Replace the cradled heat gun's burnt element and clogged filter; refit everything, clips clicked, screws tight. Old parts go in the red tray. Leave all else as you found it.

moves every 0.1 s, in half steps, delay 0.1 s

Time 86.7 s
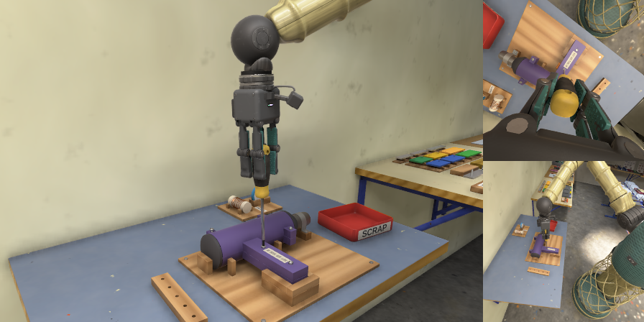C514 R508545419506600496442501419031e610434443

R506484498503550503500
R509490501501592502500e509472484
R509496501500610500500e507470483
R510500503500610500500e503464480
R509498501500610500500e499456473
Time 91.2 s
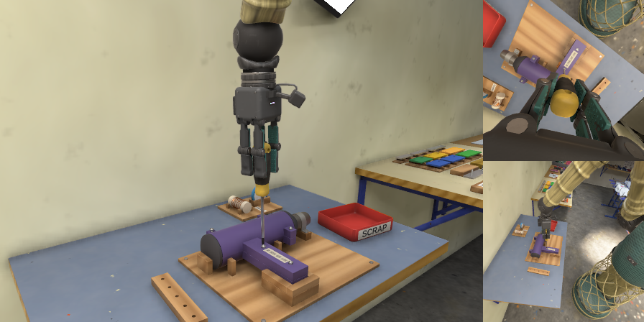C514 R508545418505600498442501419031e527392349

hold
hold
R497502492503450501500
R495504487502400499500e552474543
R497504486500380500500e566468559
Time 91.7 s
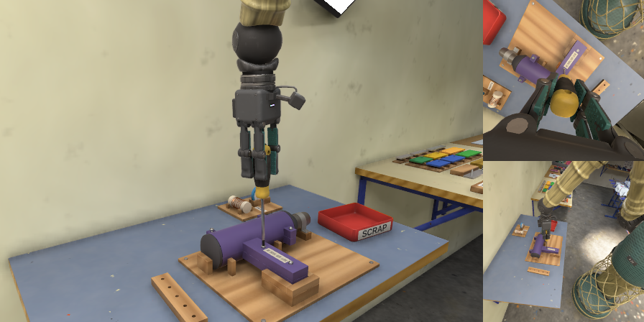C514 R508545417506600500463502407031e531390351

R502504489498380501500e573470567
R505504490496378501500e576474570
R505504490496378501500e574480571
R507504489498378501500e575482573
R509504490499378503500e579486578
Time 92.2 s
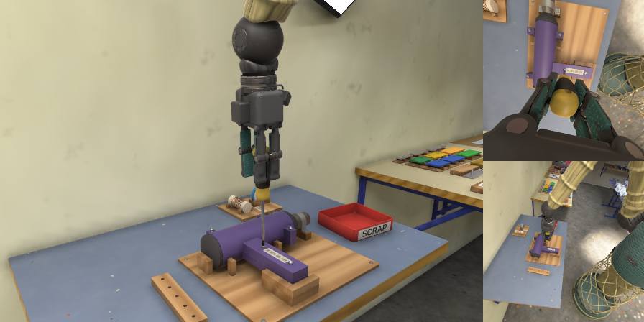C514 R509545414504600506567501426031e548383365

R511504494496378501500e584492587
R512504498496378501500
R513504500496378499500
R513504502496378499500
R512504504496378499500e608526612
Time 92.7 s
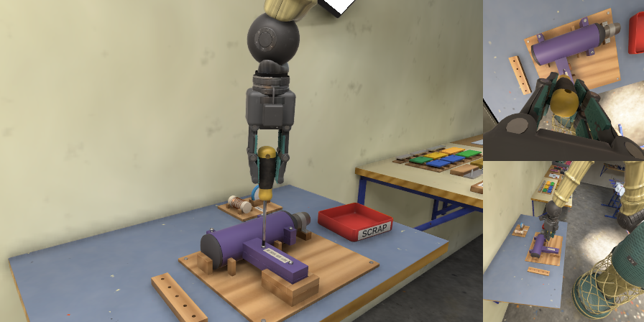C514 R512545413498600507596500528031e567383384

R513504506496378499500e616540622
R510504511496378499500
R508504512496378499500
R505504513497378499500e610580622
R502504512499380498500e597588612
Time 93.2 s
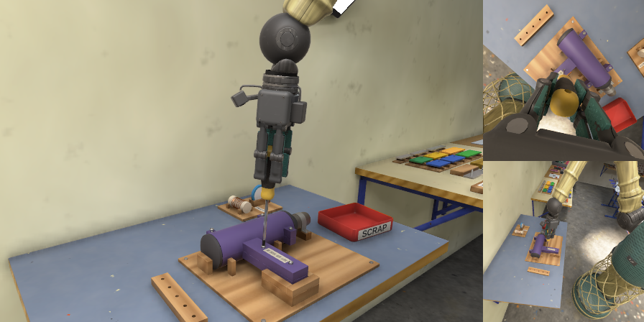C514 R514545415494600501516500599031e595395412

R498506511499382498500e581590596
R495506510500386500500e564586579
R492506507498390501500e550582569
R491506505498390501500e536576559
R491506503500390500500e525572553
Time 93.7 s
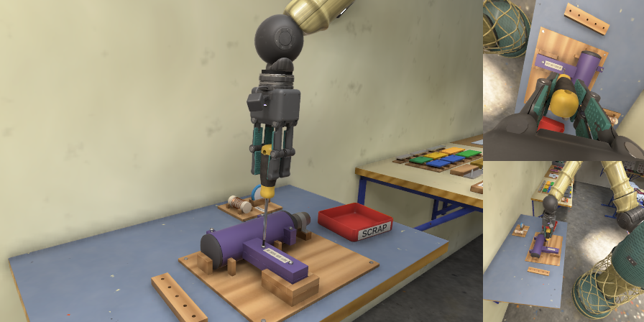C514 R513545419498600496422501562031e610416432

R490506501500390500500e518566545
R489506498498390501500e509558537
R488506496498388501500e503550531
R489506493500384500500e499544526
R490506491500384500500e495542523
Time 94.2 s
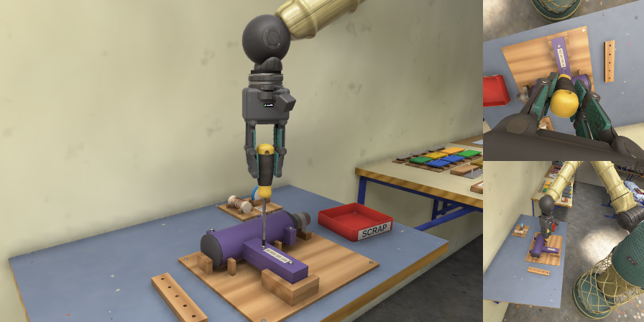C514 R510545419503600497407501465031e611429441

R492506490498398501500e495534517
R495506493498442501500e497520510
R499506496498480501500
hold
hold
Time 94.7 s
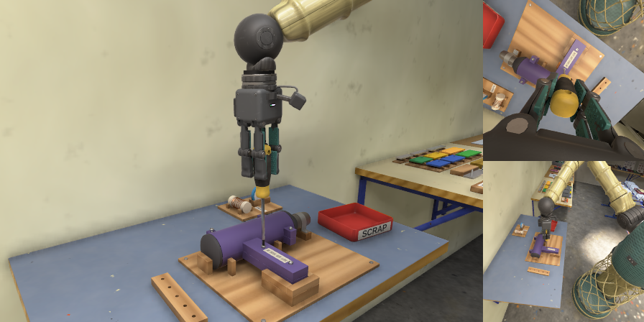C514 R509545418505600499442501418031e611433443

R499496498
R500486500500510500500
R503484503501548502500
R507490502499586503500e510478488
R509496501498606501500e507474485
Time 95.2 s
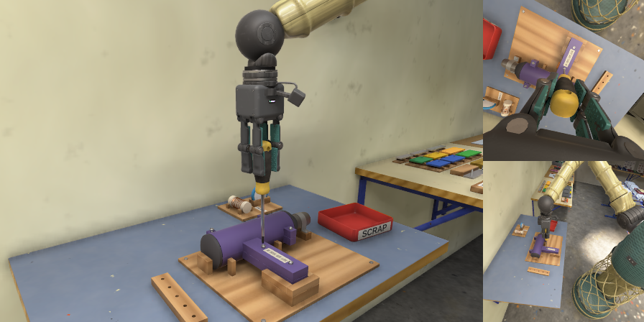C514 R509543419503600497419500442031e613430441

R510500503500610500500e501466480
R509500501500610500500e499458475
R509498497498610501500e496450470
R509496495498610501500e489444464
R509496495500610500500e480438456
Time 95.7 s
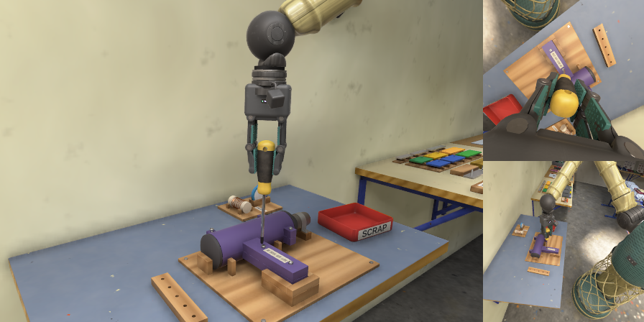C514 R512543419498600495408501540031e612418434

R506498494500610500500e472434451
R506498492500610500500e463430443
R505498490498610501500
R502498489498614501500
R502498487500616500500
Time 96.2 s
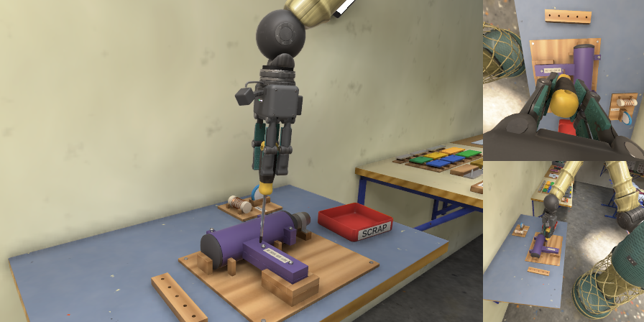C514 R513543417495600498487501599031e600399417

R497496486500616500500e418430408
R495496487498614501500
R495498491498614501500
R494500494498616501500
R491500493500616500500
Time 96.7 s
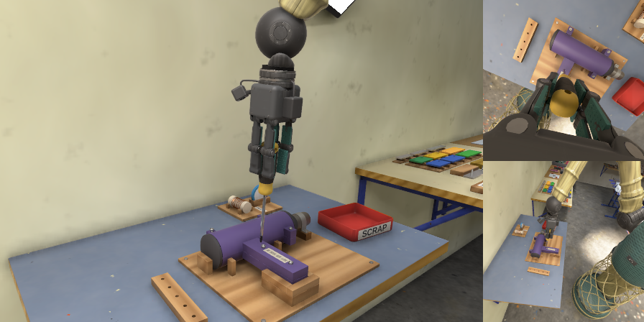C514 R512543414496600503582502558031e577384392

R489498493500614500500e417480417
R489498498501614502500e427490426
R492498501499614503500
R491498503498616501500
R491498503498616501500
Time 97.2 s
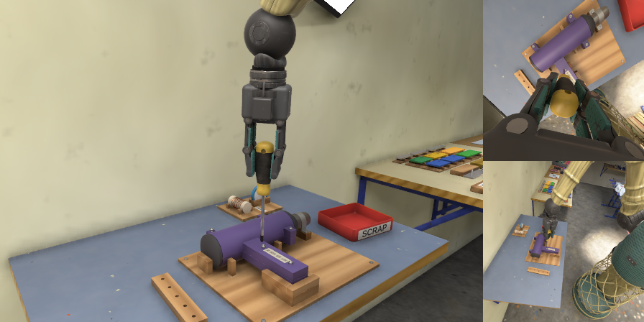C514 R510543414501600504589501455031e557382372

R491500503500614500500e432510440
R494500508500614500500
R497500510501614502500
R499500509501614502500
R499498509500616500500e439526448
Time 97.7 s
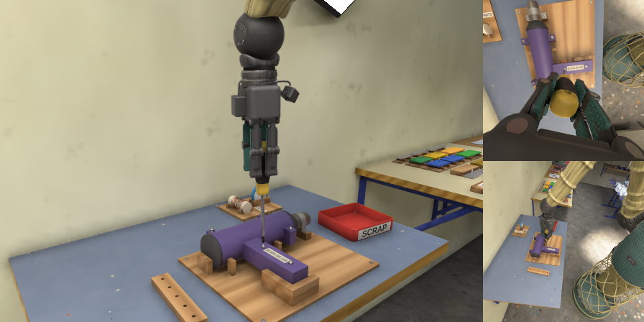C514 R508543416504600502503501400031e539386356

R501498508500604500500e448526457
R503498508500584500500e457522464
R503502503500556500500e470516477
R500504500500524500500
R502508499
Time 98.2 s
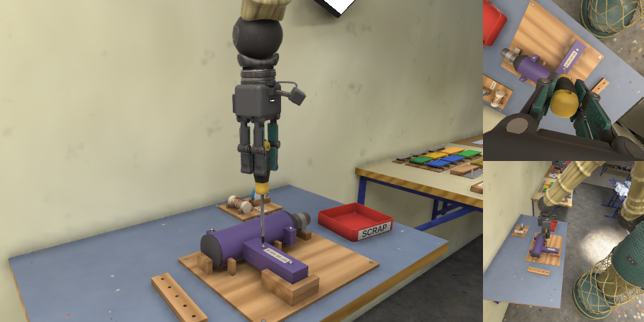C514 R508544418504600498442501419031e529391348

R502512499
R502510499
R499504498
hold
hold
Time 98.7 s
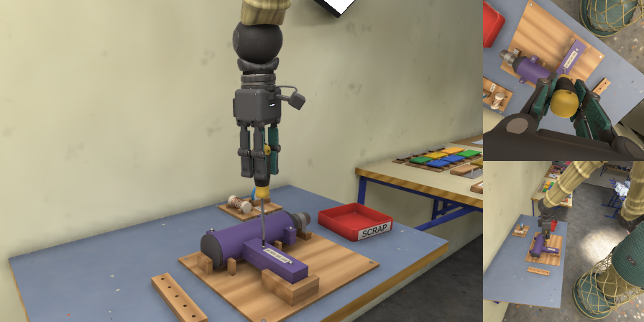C514 R508545418505600499442502419031e528391349

hold
R499504496498450501500
R497504491500400500500
R498504488500380500500
R500504489498378501500
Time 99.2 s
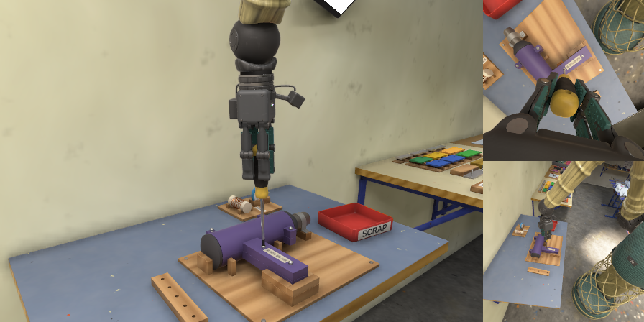C514 R508545416506600502495502400031e535388354

R503504490498378501500
R505504490499378503500e578478574
R507504491499378503500e582484579
R508504493498378501500e582490581
R509504495498378501500e584494585
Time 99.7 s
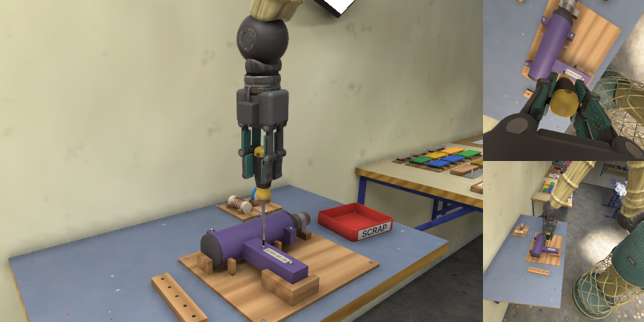C514 R510545413503600506588501452031e552383370

R511504496496376501500e587500588
R513504500496376501500e589508595
R511504502496378499500e597516603
R510504505496378499500e603526610
R511504507496376499500e610540616
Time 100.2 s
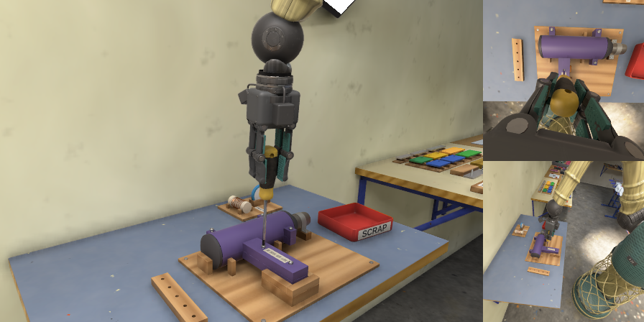C514 R513545413497600505581500558031e573384390

R510504509496376499500e613552621
R508504510497378499500e612568623
R504504511497378499500
R500504513497378499500
R496506512497382499500e579590595
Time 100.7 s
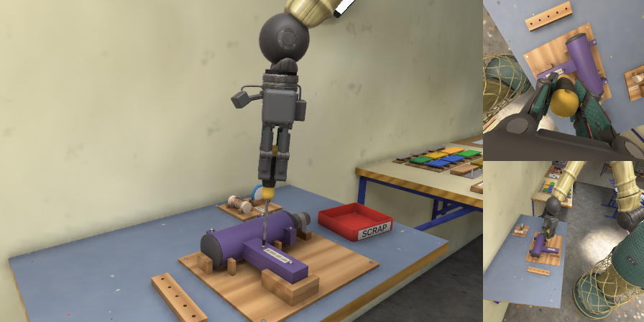C514 R514545416496600499483500598031e600400418

R493506511500386500500e563588581
R492506507500388500500e548582570
R491506505500390500500e536576559
R489506504498390501500e527572552
R488506502498388501500e518566545
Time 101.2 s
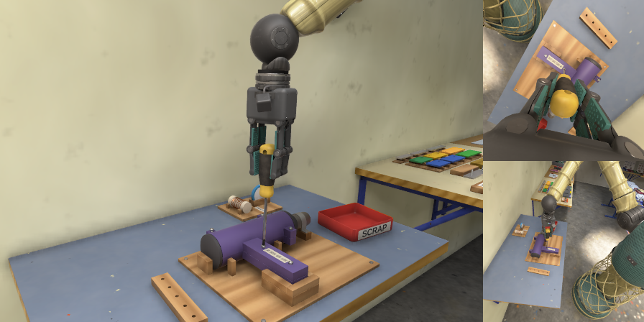C514 R512545419500600496407501536031e611419434

R489506500498388501500e511558536
R489506498498390501500e505552532
R489506493500388500500e499546528
R488506491500386500500e497540522
R490506491500396500500e496534518
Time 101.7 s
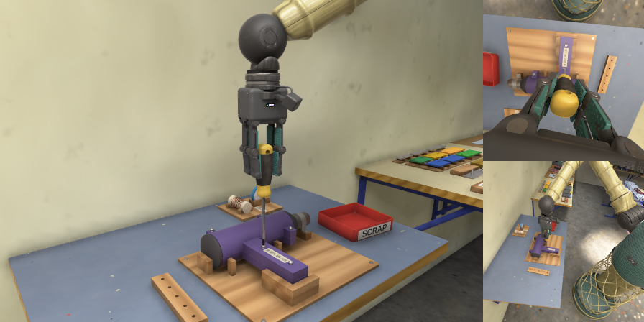C514 R509545418504600498421502438031e611431441

R496506495498436501500e500522511
R499506498498476501500
hold
hold
R499494498
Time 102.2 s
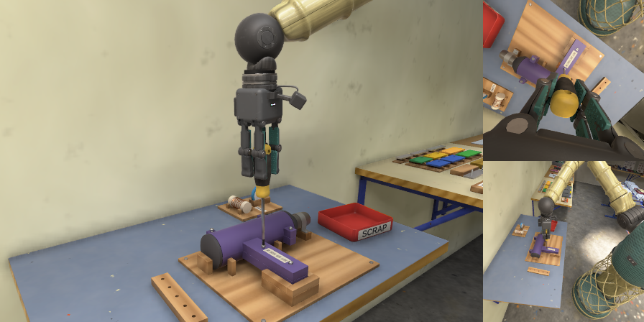C514 R509545418504600499442501419031e611433443

R500486500500508500500
R503486503501546502500e511488494
R506492504501586502500e509480488
R508496504498606501500e505470483
R507498502498610501500
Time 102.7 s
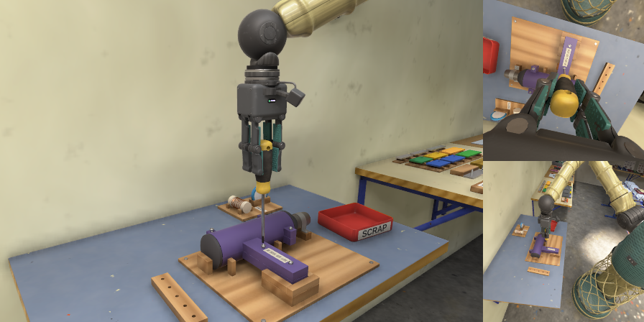C514 R510543419502600496409501460031e613429440

R508498499500610500500e497456474
R509498497500610500500e496454470
R509496497500610500500e490448465
R509498495498610501500
R506498494498610501500
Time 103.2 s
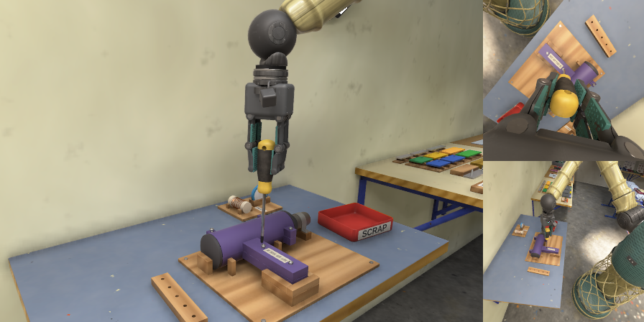C514 R512543419498600496418501557031e611415432

R505498490500610500500e463430443
R504498488500610500500
R502498489500612500500
R500496489498616501500e430424417
R498498488498616501500e422432413
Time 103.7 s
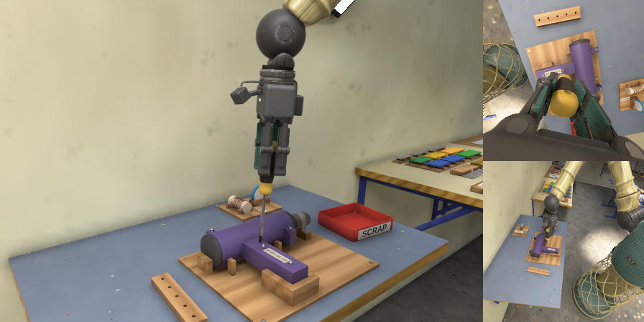C514 R513543416495600499509501600031e596396413

R496498489500616500500e416440407
R495498491500616500500
R493498492500616500500
R491498493498614501500
R490500495498614501500e421480422
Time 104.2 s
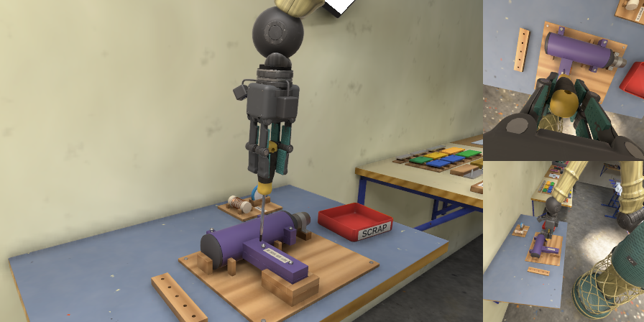C514 R511543414497600503592501539031e573383388

R490498497501616502500e424488425
R492498501501616502500e427494426
R490498501498614501500e429500432
R491498503498614501500e430506436
R491500505500614500500e433510437
